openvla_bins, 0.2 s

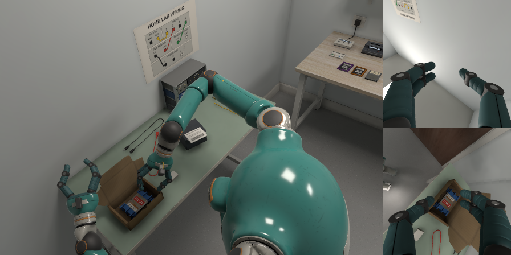R -149 215 1049, -35 85 39, -92 -23 -32, 49, tips 0 -34 145, 12 33 146, -12 33 147. L -353 122 892, -26 -91 33, -96 24 -10, 45, tips 0 32 145, 12 -31 146, -12 -31 146. Base. Camera 1077, -9 -71 -70

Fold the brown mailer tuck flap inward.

123 117 129 115 137 139 101 128 128 128 128 128 128 128 128 128 108 137 136 136 144 82 92 128 128 128 128 128 128 128 128 128 128 128 128
